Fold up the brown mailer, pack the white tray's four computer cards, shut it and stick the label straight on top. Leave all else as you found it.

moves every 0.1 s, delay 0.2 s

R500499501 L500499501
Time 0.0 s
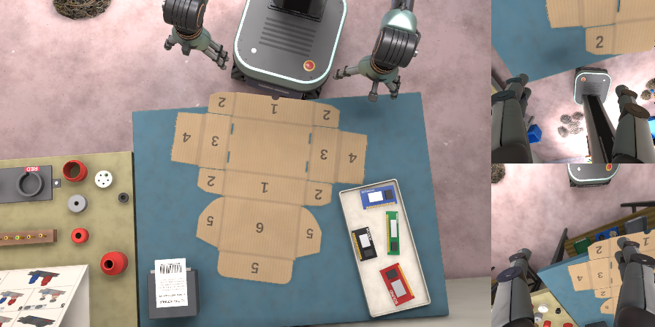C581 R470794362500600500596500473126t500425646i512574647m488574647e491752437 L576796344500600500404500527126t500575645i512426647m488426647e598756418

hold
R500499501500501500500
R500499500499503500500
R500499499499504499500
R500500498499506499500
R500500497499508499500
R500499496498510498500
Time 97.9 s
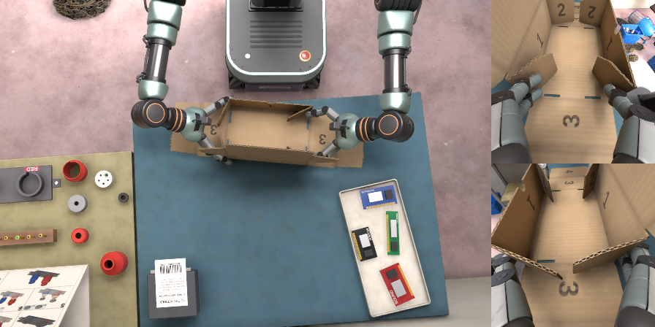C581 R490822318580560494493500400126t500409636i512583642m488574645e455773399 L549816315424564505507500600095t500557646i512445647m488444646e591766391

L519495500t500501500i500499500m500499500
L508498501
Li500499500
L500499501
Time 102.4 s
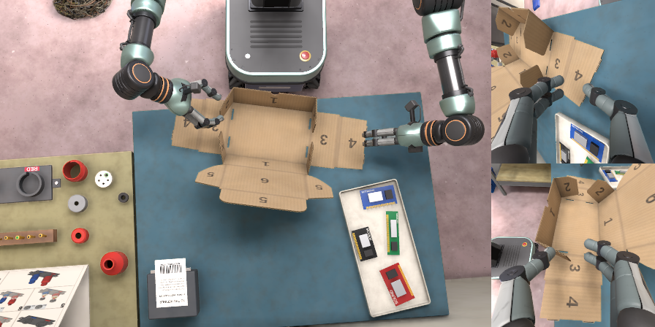C581 R483799328573568490501484401036t500470646i512523647m488523647e445778411 L585811312435576506576564506028t500523646i512478647m488478647e608756387

R502498503498499501500t500503500i500499500m500499500 L503499501495505500500
Rt500511497i500493498m500494498
Rt500499501i500504501m500504501
Rt500499501i500504501
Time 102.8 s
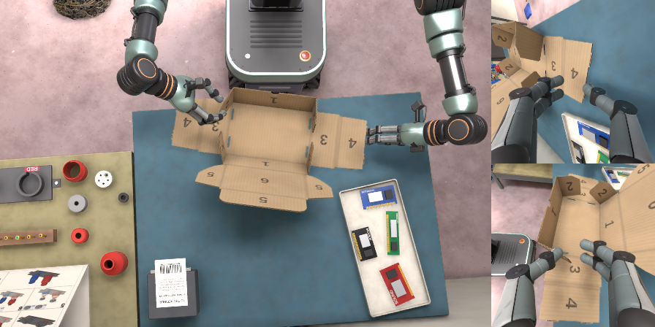C581 R484799329571569489503481402023t500478644i512518646m488518646e446779412 L586811312436577505577564494028t500523646i512478647m488478647e608756387

Rt500497502
hold
L499498503
hold
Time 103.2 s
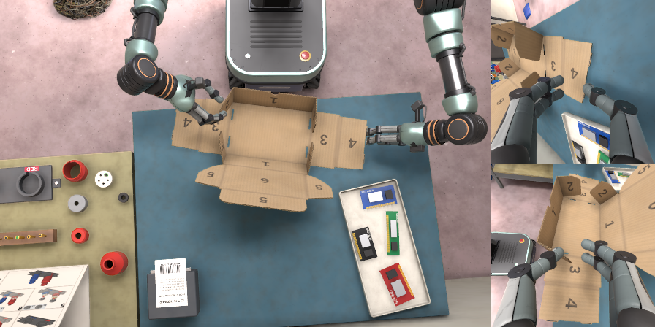C581 R484799329571569489503481402027t500477645i512521646m488521646e446779412 L586811312436577505577564494028t500523646i512478647m488478647e608756387

hold
L500498501
hold
R502499500
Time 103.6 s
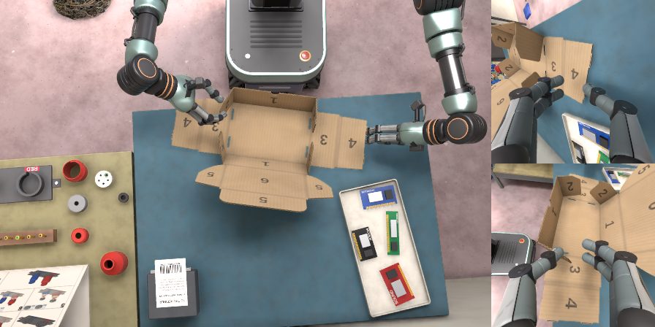C581 R484799329571569489503481402027t500477646i512522647m488521646e446779412 L586811312436577505577564494028t500523646i512478647m488478647e608757387

R516499493496497502500 L500498502
R534499485492494503500
R545498480490492504500
R547498479490492504500
